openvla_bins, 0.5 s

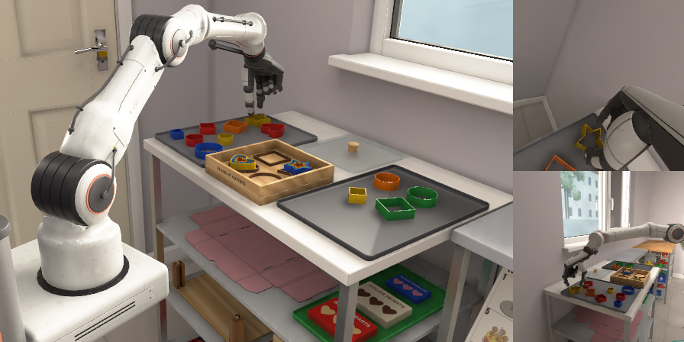R -3 -205 1704, -3 91 41, 36 -37 85, 34, tips 21 28 176, 21 105 178, 9 62 105, -14 57 94, -30 56 84. Base. Camera 1391, 3 -92 -39

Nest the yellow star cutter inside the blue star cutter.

126 147 136 128 126 127 65 128 128 128 128 128 128 128 128 128 128 128 128 128 128 128 128 128 128
